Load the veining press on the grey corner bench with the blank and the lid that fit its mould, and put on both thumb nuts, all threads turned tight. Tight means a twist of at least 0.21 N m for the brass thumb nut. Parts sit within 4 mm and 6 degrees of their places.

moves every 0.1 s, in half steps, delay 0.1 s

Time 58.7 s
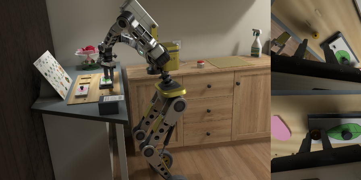C520 R434651752500600500508500400027e462590819 L446642695500600500434500575047e483542652

R500500500500622500500
R500500500500622500500
R500500500500622500500
R500500500500622500500e500496500
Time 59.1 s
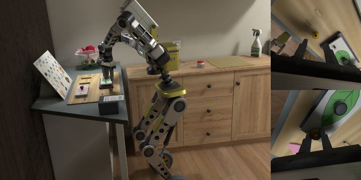C520 R434651752500600500427500432027e462589819 L446642695500600500434500575047e483542651

R498500500500620500500
R498500500500620500500
R498500500500622500500
R498500500500622500500e500494500
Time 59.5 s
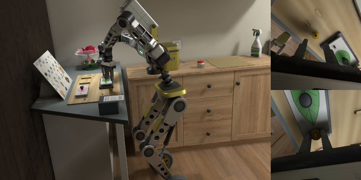C520 R434651752500600500401500514027e461589819 L446642695500600500434500575047e483542652

R498500500500622500500
R498500500500622500500
R498500500500622500500e500498500
R498500500500622500500
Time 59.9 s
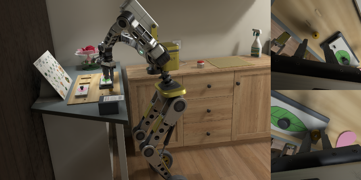C520 R434651752500600500450500586027e461588818 L446642695500600500434500575047e483542652

R498500500500622500500
R498500500500622500500e500492498
R498500500500622500500
R498500500500622500500
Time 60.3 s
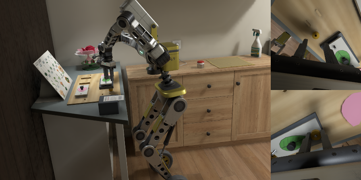C520 R434651752500600500536500593027e462587818 L446642695500600500434500575047e483542652

R498500500500622500500
R498500500500620500500e500494500
R498500500500620500500
R498500500500614500510
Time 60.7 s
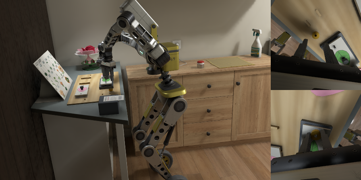C520 R434651752500600500595500530027e462587818 L446641695500600500434500575047e483541652

R498500500500574500500
hold
hold
R502500500
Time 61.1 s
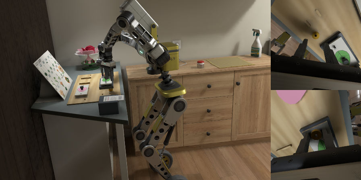C520 R434651752500600500599500487037e462587818 L446642695500600500434500575047e483542652

hold
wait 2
R500500500500450500500
R500500500500400500500e500500500
R500500500500382500500
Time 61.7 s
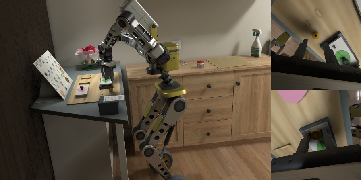C520 R434651752500600500599500512037e462587818 L446642695500600500434500575047e483542652

R500500500500380500500
R500500500500378500500e500498500
R500500500500378502500
R500500500500378502500
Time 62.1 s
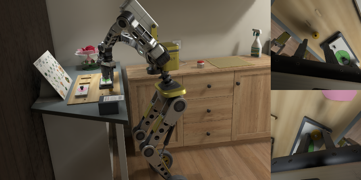C520 R434651752501600500562500578037e461587818 L446642695500600500434500575047e483542652

R500500502500378500500
R500500500500378500500e500500500
R500500500500380500500
R500498500500380500500
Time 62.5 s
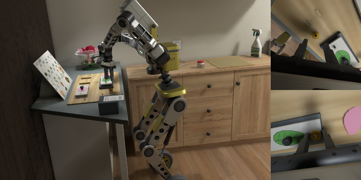C520 R434651752500600500467500594037e462588819 L446642695500600500434500575047e483542652

R500500500500378500500e500500500
R500500500500378500500
R500500500500378500500
R500500500500378500500e500500500
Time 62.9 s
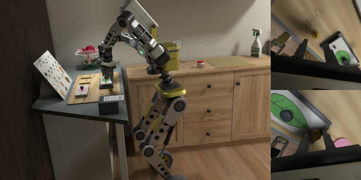C520 R434651752500600500406500533037e461589819 L446642695500600500434500575047e483542652

R500500500500380500500
R500500500500380500500
R500500500500378500500e500500500
R502500500500378500500
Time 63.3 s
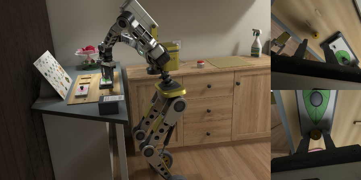C520 R434651752500600500410500457037e461589819 L446642695500600500434500575047e483542652

R502500500500380500500
R500502500500384500500
R500500500500390500500e500500500
R500500500500402500500
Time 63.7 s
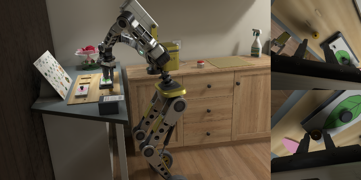C520 R434651752500600500486500401037e462589819 L446642695500600500434500575047e483542652

R500500500500416500484
R500500500500450500500
R500500500500482500500
R500500500
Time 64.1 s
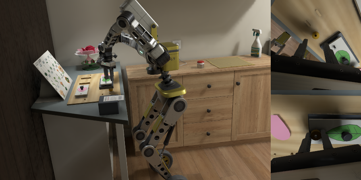C520 R434651752500600500534500406029e462590819 L446642695500600500434500575047e483542652

hold
hold
R500500500500550500490e500492498
R500500500500600500500
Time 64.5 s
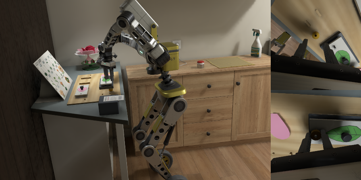C520 R434651752500600500522500402029e462589819 L446642695500600500434500575047e483542652

R500500500500620500500
R500500500500622500500
R500500500500622500500e500496500
R500500500500622500500
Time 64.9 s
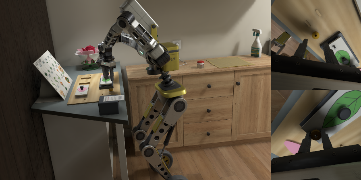C520 R434651752500600500447500415029e462589819 L446642695500600500434500575047e483542651

R500500500500622500500
R500500500500620500500e502494502
R500500500500620500500
R500500500500622500500
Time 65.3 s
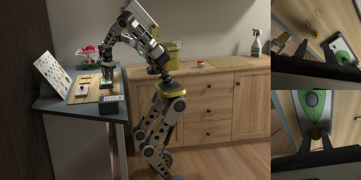C520 R434651752500600500400500499029e461588818 L446642695500600500434500575047e483542652

R500500500500622500500
R500500500500622500500e502498502
R500500500500622500500
R502500500500622500500e502494500
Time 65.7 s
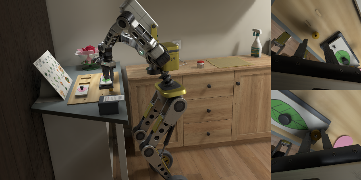C520 R434651752500600500437500578029e461588818 L446642695500600500434500575047e483542652

R502500500500622500500
R502500500500622500500
R502500500500622500500
R502500500500620500500e500492498
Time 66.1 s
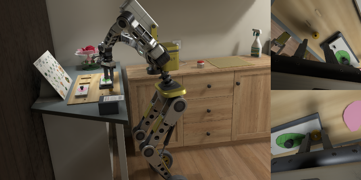C520 R434651752500600500522500598029e462588819 L446642695500600500434500575047e483542652

R500500500500622500500
R498500502500620500500
R500500502500612500500
R500500500500604500490
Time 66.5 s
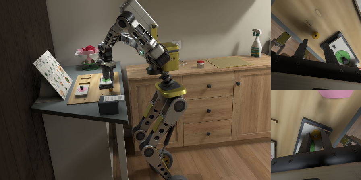C520 R434651752500600500588500548030e462587818 L446642695500600500434500575047e483542652

R500500500500592500490e500496500
R500500500500578500500
R500500500500556500500
R500500500500536500500
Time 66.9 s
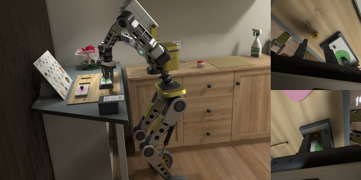C520 R434651752500600500600500494029e461587818 L446642695500600500434500575047e483542652

R500500500500518500500
hold
hold
R500500500500502500516
hold
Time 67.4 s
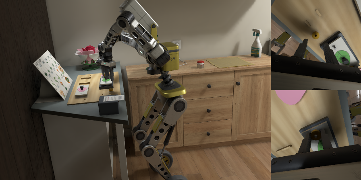C520 R434651752500600500599500487028e461587818 L446642695500600500434500575047e483542652

hold
hold
hold
hold
R500480500 L500522500500478500500
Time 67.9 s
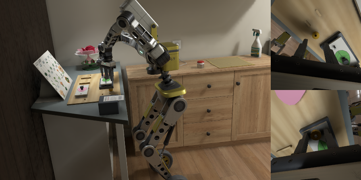C520 R434651752500600500599500486044e461587818 L446642695500600500434500575047e483542652

R500458500500498500540 L498544500500458500500e480518514
R500440500500492500540 L500552498500458500500e472526508
R500428502500482500540 L500544498500468500500e476524505
R501422506500472500526e512476503 L500524500500482500500e487514505
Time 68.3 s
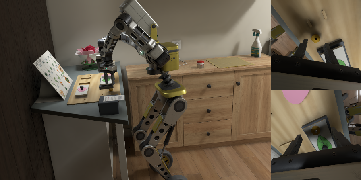C520 R434639753500600500600500492105e463584819 L446651694500600500416500554047e478546654

R500426518500464500500e517482506
R498446547500450500500e533506524
R497468575500440500500 L500500500
R496486589500442500500
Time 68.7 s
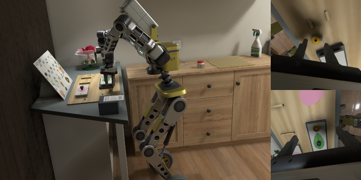C520 R433627762500600500596500527110e470585823 L446652694500600500415500552047e478546654

R495498583500448500500
R495502565502458500500
R498502547502470500500
R499500524502484498500
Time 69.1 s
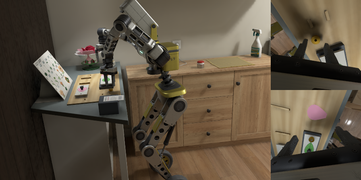C520 R433627776500600499583501556110e479593828 L446652694500600500415500552047e478546654

R500500508
R500500500
hold
L500502500
L500518500e488514497
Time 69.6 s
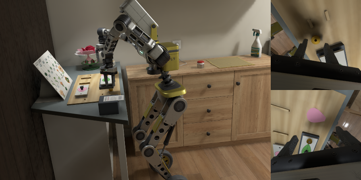C520 R433627777500600500582500557110e479593829 L446652694500600500415500552047e478546654

L500534500e477526495
L500540500e473530494
L500534500e477526493
L500520500e487516495
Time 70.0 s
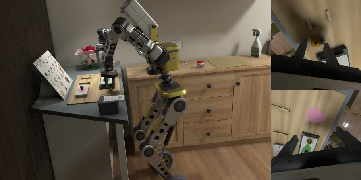C520 R433627777500600500582500557110e479593829 L446659694500600500415500552047e473552653

hold
hold
L500500500500500500460
L500500500500500500460
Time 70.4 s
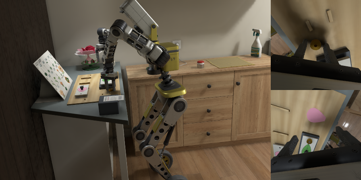C520 R433627777500600500582500557110e479593829 L446661694500600500415500552046e472553653

L500500500500500500467
hold
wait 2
L500478500500498500500
L500454500500492500500
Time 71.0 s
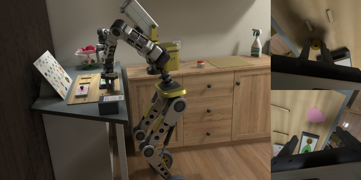C520 R433627777500600500582500557110e479593829 L446660694500600500415500552029e473552652

L500432500500480500500
L497424505500464500500
L485434529500440500500
L471454555500422500500
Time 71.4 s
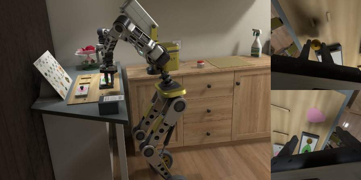C520 R433627777500600500582500557110e479593829 L445646695499600500406499533029e480545652

L461478571500416498500e492512564
L461496571500422500500e480528561
L474514551500446500500
L487524528500470500500
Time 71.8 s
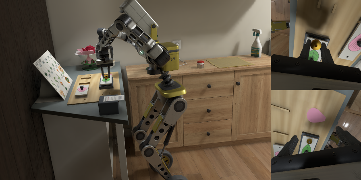C520 R433627777500600500582500557110e479593829 L438642710500600500403500477029e477549665

L494518509502488500500
L498508502502496500500
hold
hold
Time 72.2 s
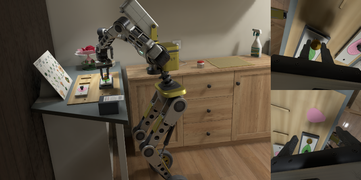C520 R433627777500600500582500557110e479593829 L437645712500600500405500468029e476550667

L500504498
L500510498
L500514498
L500512500e492508498
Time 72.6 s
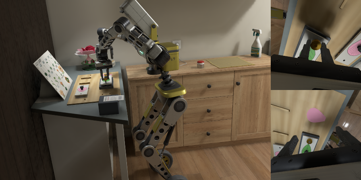C520 R433627777500600500582500557110e479593829 L437647711500600500405500468029e476551667

L500508500e493506496
Le497502497
hold
hold
L500508500
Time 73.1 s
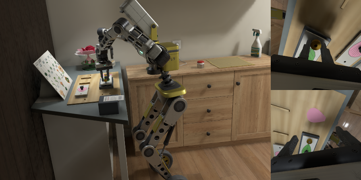C520 R433627777500600500582500557110e479593829 L437648711500600500405500468029e475552666

L500516500500508500500e490512498
L500514500500550500500e474524471
L500504500500596500500e459538446
L500504500500618500500
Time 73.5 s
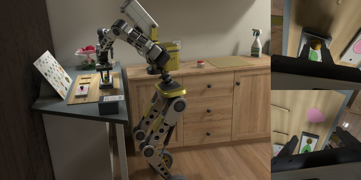C520 R433627777500600500582500557110e479593829 L437650711500600500400500503029e470556661

L500504502500622500500
L500504502500622500500
L500504502500622500500
L500504502500622500500
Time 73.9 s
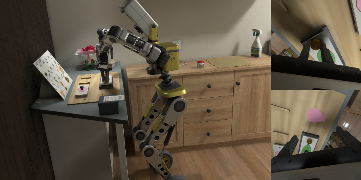C520 R433627777500600500582500557110e479593829 L437650711500600499439500579029e465563654

L500504502502624500500
L500504502500624498500
L500504500500622500500
L500504500502622500500
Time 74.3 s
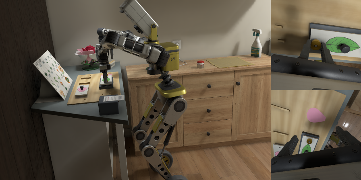C520 R433627777500600500582500557110e479593829 L437650712500600500524500597029e462569649

L500504500500624500500
L500504500500624500500
L500504500500622498500
L500504500500622500500
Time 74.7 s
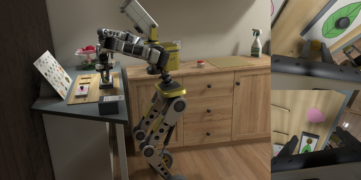C520 R433627777500600500582500557110e479593829 L437650712500600500591500542029e460576646

L500504500500624500500
L500504500500624500500e495518495
L500504500500622500500
L500504500500622500500
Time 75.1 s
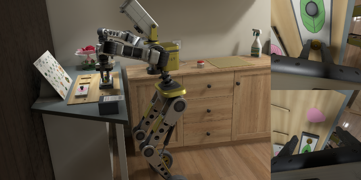C520 R433627777500600500582500557110e479593829 L437650712500600500594500465029e459579645

L500504500500622500500
L500504500500624500500
L500504500500624500500
L498504500500620500500
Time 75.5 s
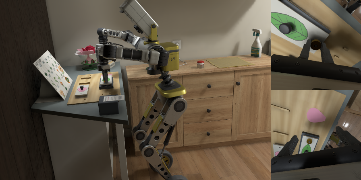C520 R433627777500600500582500557110e479593829 L437650712500600500520500402029e457584643

L498504500500616500500e498510500
L498504500500612500500
L498504500500600500510
L498504500500562500508
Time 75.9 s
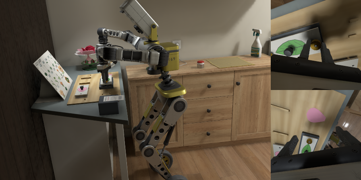C520 R433627777500600500582500557110e479593829 L437650712500600500444500417039e457587643

L500502500500524500500
hold
hold
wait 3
L500500500500450500500
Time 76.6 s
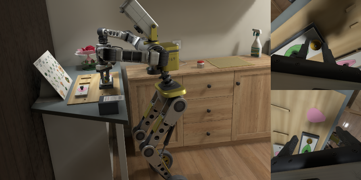C520 R433627777500600500582500557110e479593829 L437651712500600500435500424037e457587643

L500500500500400500500
L500500500500380500500
L500500500500380500500
L500500500500378500500e503480505
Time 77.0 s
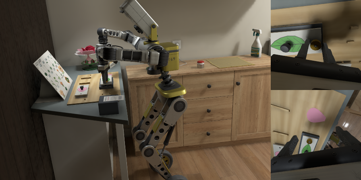C520 R433627777500600500582500557110e479593829 L437651711500600500499500400037e457585643

L500498500500378500500
L500498500500378500500
L500500500500380500500
L500500500500380500500e506476508
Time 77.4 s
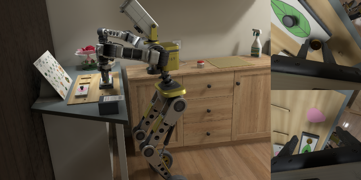C520 R433627777500600500582500557110e479593829 L437650711500600500577500437037e458581644

L500500500500378500500
L500498500500378500500
L500498500500378500500
L500500500500378500500
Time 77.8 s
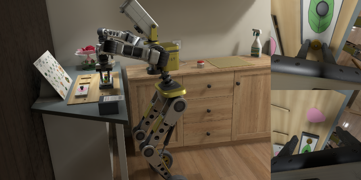C520 R433627777500600500582500557110e479593829 L437650711500600500598500521037e459576646

L500500500500378500500
L502500500500380500500
L500500500500380500500e511468515
L500500500500378500500
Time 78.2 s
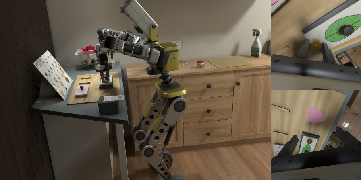C520 R433627777500600500582500557110e479593829 L437650711500600500545500589037e461571648

L500498500500378500500
L500500500500380500500
L500500500500380500500
L500500500500378500500
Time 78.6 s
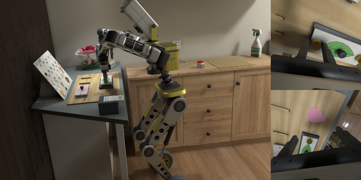C520 R433627777500600500582500557110e479593829 L437650711500600500458500591037e464565652

L500498500500378500500
L500498500500380500500
L500500500500382500500
L500500500500386500500
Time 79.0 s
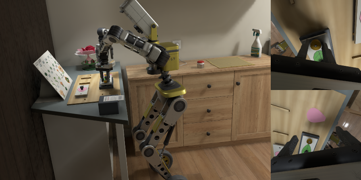C520 R433627777500600500582500557110e479593829 L437650711500600500403500524037e468559657

L500500500500396500484
L500500500500436500500
L500500500500476500500
hold
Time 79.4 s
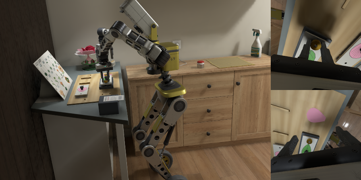C520 R433627777500600500582500557110e479593829 L437650711500600500406500465029e471555661

hold
hold
L500500500500550500500
L500500500500600500500
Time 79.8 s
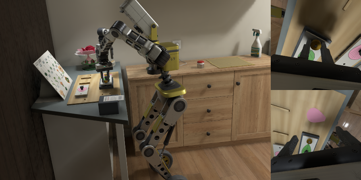C520 R433627777500600500582500557110e479593829 L437650711500600500405500468029e471555661

L500500500500620500500
L500500500500622500500
L500500500500622500500
L500500500500620500500
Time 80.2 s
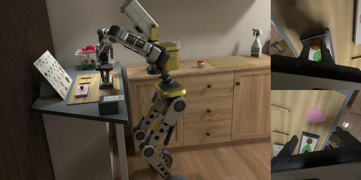C520 R433627777500600500582500557110e479593829 L437650711500600500421500562029e465563653

L500500500500620500500
L500500500500622500500
L500500500500622500500e489524485
L500500500500622500500
